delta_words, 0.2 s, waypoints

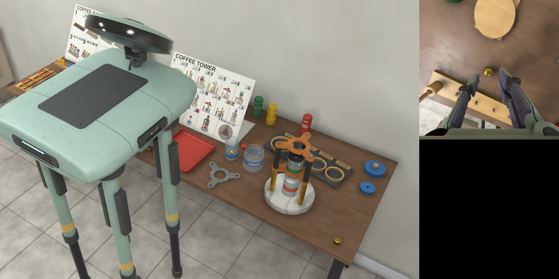R -387 1203 1579, 0 100 -1, 100 0 -6, 40. Base. Camera 1253, 1 66 75, 100 -2 0

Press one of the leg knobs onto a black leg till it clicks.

R down 1 away 1 tipaway 0 B500500500
